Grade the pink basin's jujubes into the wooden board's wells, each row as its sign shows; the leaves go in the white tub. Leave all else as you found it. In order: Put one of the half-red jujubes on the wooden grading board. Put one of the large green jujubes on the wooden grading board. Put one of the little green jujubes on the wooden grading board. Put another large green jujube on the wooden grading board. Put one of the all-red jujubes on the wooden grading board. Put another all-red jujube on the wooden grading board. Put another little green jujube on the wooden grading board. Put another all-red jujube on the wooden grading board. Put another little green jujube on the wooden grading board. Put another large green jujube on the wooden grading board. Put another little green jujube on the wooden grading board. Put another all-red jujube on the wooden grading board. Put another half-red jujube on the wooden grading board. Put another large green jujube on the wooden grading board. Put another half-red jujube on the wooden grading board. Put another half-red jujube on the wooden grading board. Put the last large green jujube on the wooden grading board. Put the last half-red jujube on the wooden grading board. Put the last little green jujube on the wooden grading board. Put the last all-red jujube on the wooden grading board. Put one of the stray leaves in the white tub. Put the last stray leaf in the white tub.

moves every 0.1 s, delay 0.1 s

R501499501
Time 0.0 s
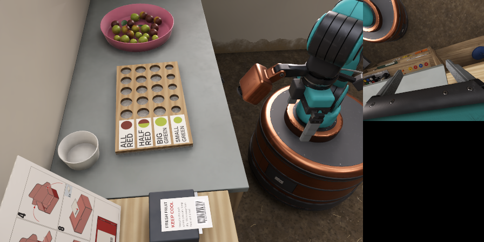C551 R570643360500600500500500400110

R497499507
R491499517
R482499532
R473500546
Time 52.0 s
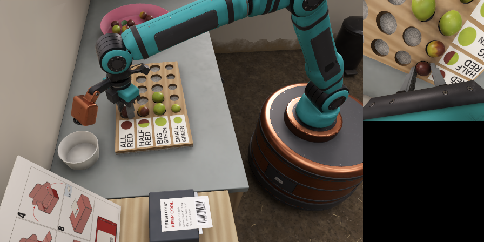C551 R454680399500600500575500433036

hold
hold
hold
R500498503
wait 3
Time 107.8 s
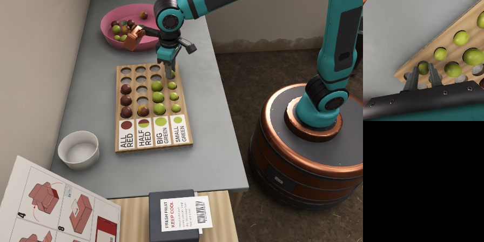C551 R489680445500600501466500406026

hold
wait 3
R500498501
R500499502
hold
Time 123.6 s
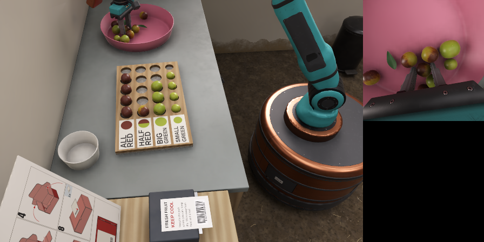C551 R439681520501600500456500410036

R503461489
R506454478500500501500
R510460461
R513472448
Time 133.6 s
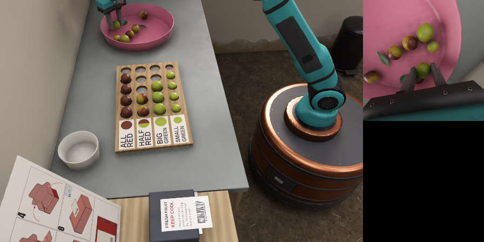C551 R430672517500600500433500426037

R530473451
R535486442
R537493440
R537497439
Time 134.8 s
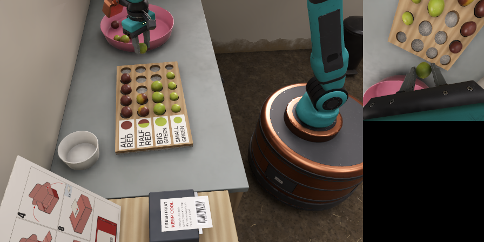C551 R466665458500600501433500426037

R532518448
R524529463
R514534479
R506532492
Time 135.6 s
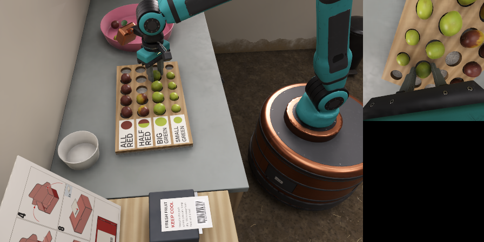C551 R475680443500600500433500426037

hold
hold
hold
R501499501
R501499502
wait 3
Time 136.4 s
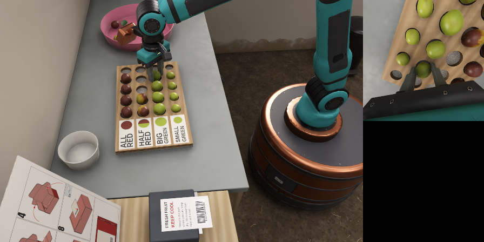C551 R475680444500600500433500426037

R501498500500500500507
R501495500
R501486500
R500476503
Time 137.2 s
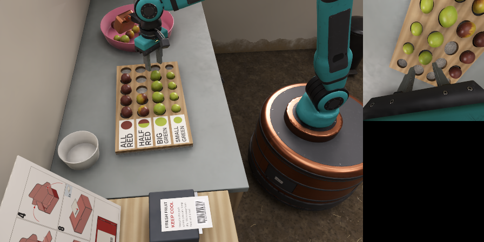C551 R472669452500600500431500427044

R480494566500510500500
R480498567500512500500
R480498567500514500500
R480499567500515500500
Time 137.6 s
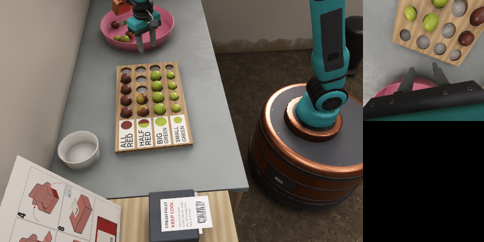C551 R465668475500600499422500437044

R479499567501516500500
R479499567501515500500
R479499567501514500500
R480499566501513501500
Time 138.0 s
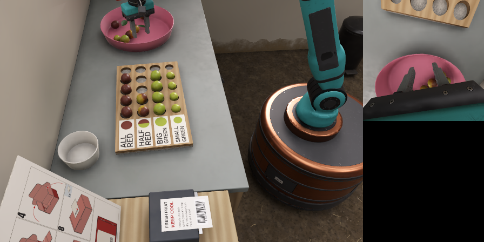C551 R457668498501600499412500452044

R481501564501511501500
R482503558501508500500
R486506545500505500500
R491507530
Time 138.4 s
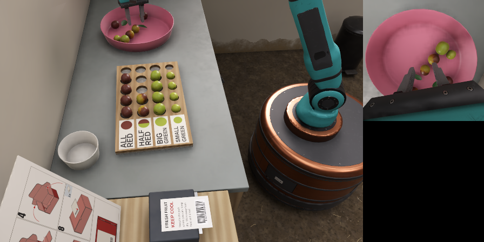C551 R450669518500600500407500462044

R497505514
R499501505
hold
hold
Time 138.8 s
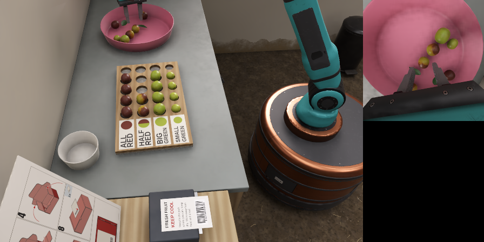C551 R449671522500600499407500463044

hold
R501499499
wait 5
R501498499
R501498498
hold
hold
hold
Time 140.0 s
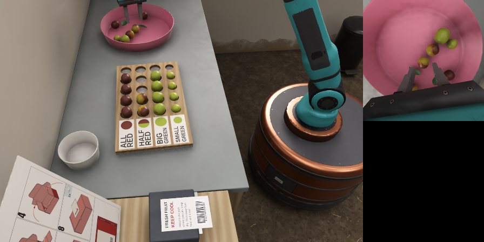C551 R449671522500600500407500463044

R501507499
R502515499
R501523499
R502525499
R501520499
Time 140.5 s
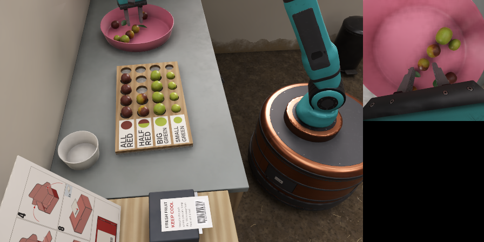C551 R449676522500600500407500463044

R501514499
R501507499
hold
hold
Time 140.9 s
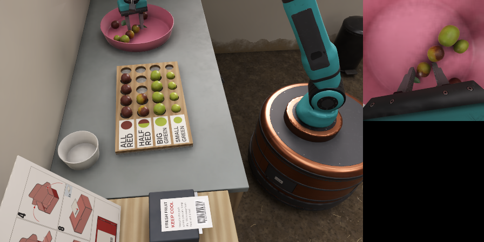C551 R449682522500600500407500463044

hold
R501498499500500500497
hold
R501498499500500500497
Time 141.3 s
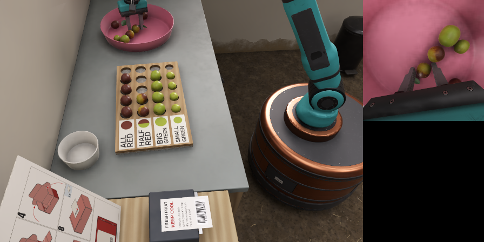C551 R449682522500600499407500463041

hold
R501499499501500500497
hold
R501499499500500500497
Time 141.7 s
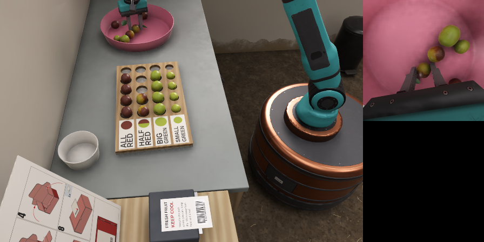C551 R449682522500600500407500463036

hold
R501498500500500500497
hold
R500498499500500500497
hold
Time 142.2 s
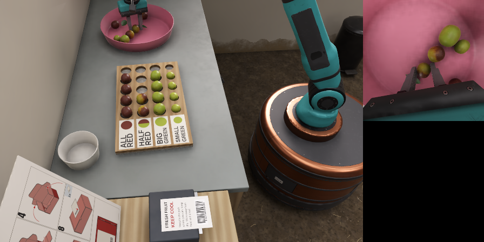C551 R449682522500600500407500463034

hold
hold
R501488500
R501477498
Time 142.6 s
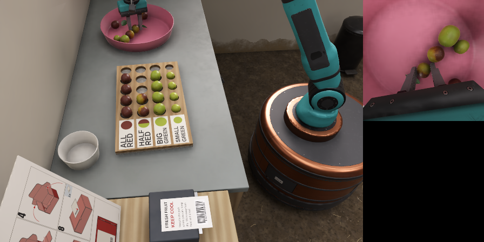C551 R449681522501600500407500463034

R503462490
R504455479
R506460462
R508472448
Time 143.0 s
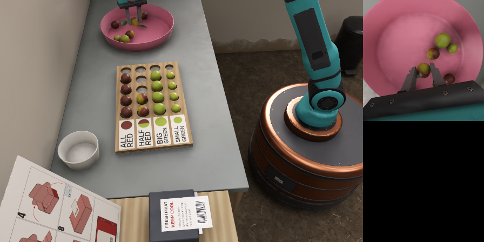C551 R450668516500600500407500463034

R510486437
R511493434
R511497433
R511498433500500501500
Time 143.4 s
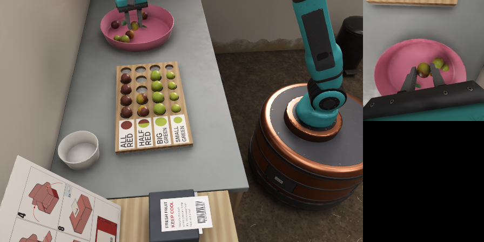C551 R453665495500600500407500463034

R510498433
R510498433
R510498433
R511499434
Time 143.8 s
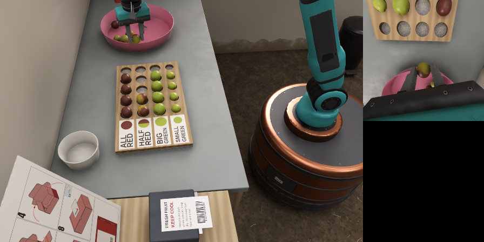C551 R457665472499600500407500463034

R511499434
R511499434
R510500434
R510503435
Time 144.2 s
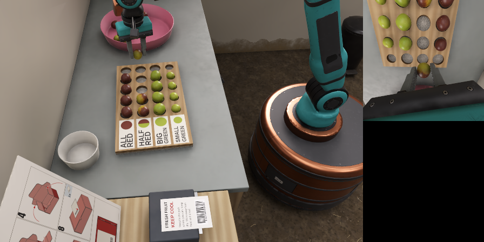C551 R460665449499600500407500463034

R509511439
R509520446
R506529463
R504533480
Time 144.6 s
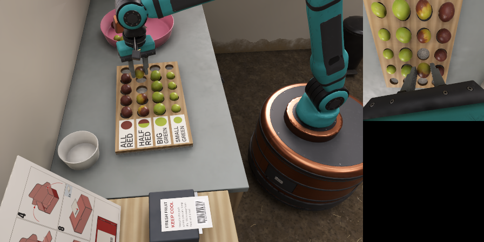C551 R463671430499600501407500463034

R502529493500500500500
R502521498
R502511500
R501504501
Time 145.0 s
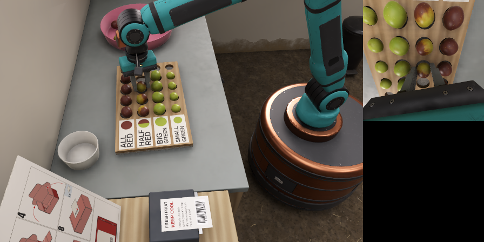C551 R464680428500600501407500463034

hold
hold
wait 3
R501499502
hold
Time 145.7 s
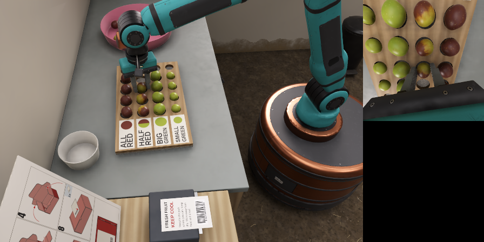C551 R464680428500600501407500463034

hold
R501498502
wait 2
R501498501500500500509
R501496501
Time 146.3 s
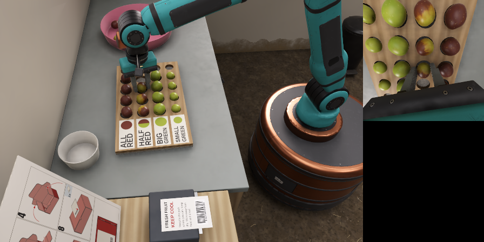C551 R464680428500600500407500463039

R501486501
R500475504
R497467519
R492467537
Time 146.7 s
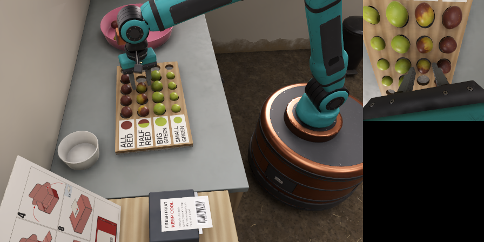C551 R463674430500600501407500463043

R489476555500501500500
R486485565500502500500
R486494569500504500500
R485497570500504500500
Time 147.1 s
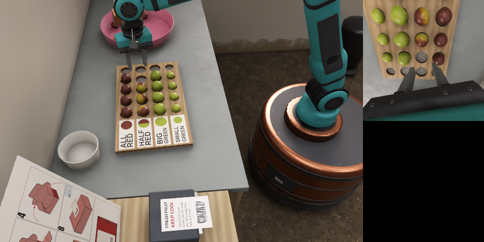C551 R459668450500600500407500464043

R485499570500505500500
R485499571500505500500
R485499571500505500500
R486498570500504500500
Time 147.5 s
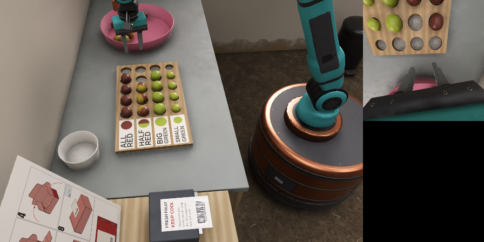C551 R453668474500600500405500470043

R486499570500504500500
R486499569501504500500
R486500567
R487503562501503500500
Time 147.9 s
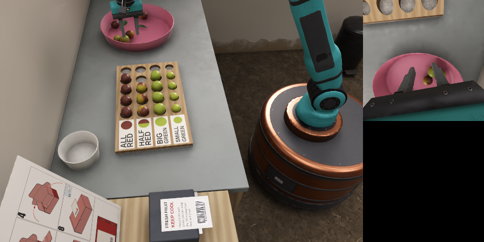C551 R447668498500600500403500474043

R490506548
R494507532
R497505515
R500501506
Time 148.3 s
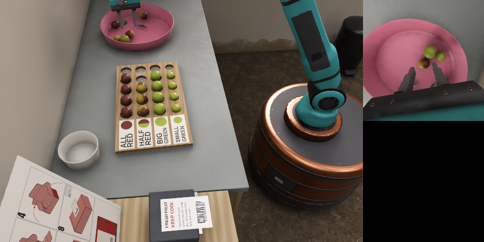C551 R444670511500600500403500476043

R500500501
hold
hold
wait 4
R501498498
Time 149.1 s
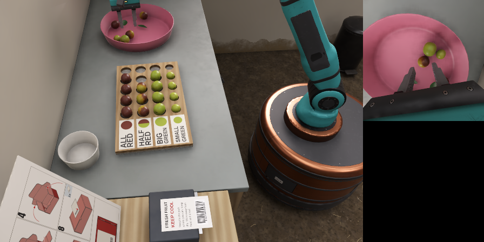C551 R444671512500600500403500476043

R501498497
hold
hold
hold
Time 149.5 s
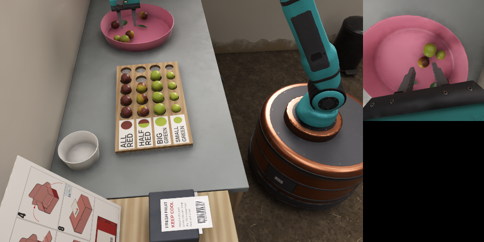C551 R444671511500600500403500476043

R502507500
R502515500
R502523500
R501525499
R501521499
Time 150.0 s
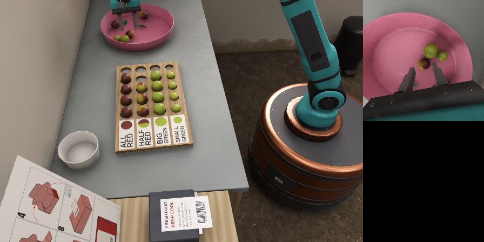C551 R444676511500600500403500476043

R501515499
R501508499
hold
hold
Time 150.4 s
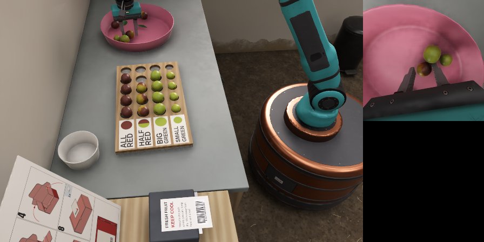C551 R444682511500600500403500476043

hold
R501498500500500500497
hold
R501498500500500500497
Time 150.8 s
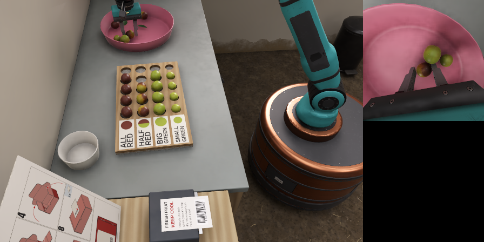C551 R444682511500600500403500476040

hold
R501498499500500500497
hold
R500499499500500501497
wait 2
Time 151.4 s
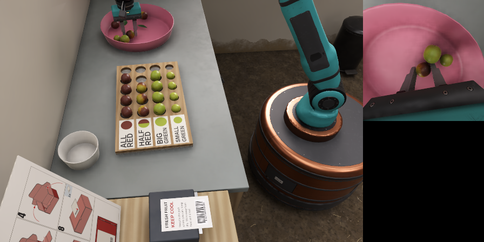C551 R444682511500600500403500476036

R501498499
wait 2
R501489499
R501477498
R503462490
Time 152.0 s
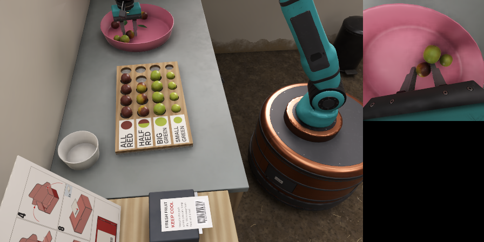C551 R444680511500600500403500476036

R506454480
R510460463
R513471449
R516485439
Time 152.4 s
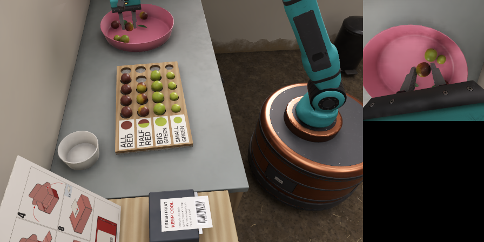C551 R446667503499600500403499476036

R516493435
R517497435
R517498434
R517499435
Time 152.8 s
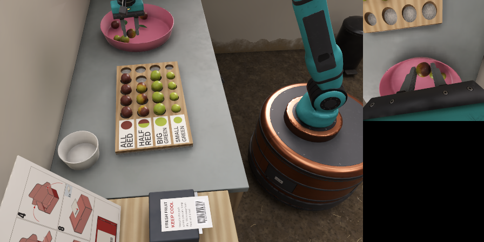C551 R452665482500600500403500476036

R517499435
R516500435
R517502436
R516511439
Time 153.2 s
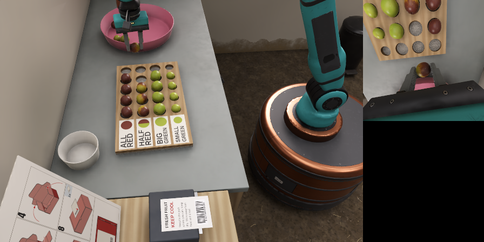C551 R457665459500600500403500476036

R514520446
R510530463
R506533480
R503529494
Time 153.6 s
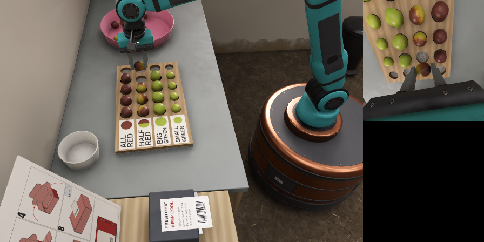C551 R462673442500600500403500476036

R502521499
R501511500
hold
hold
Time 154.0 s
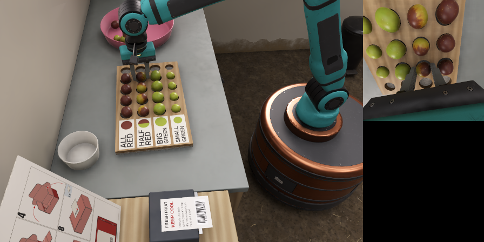C551 R462680441500600500403500476036

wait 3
R501499501
R500499502
hold
hold
R501498501
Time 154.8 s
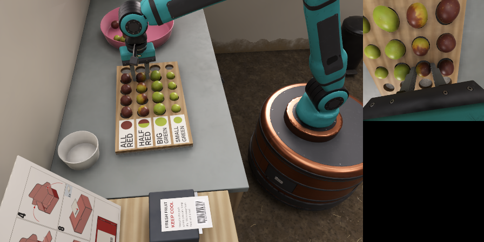C551 R462680442500600500403500476036

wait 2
R501498500500500500510
R501496500
R501488500
R500478503
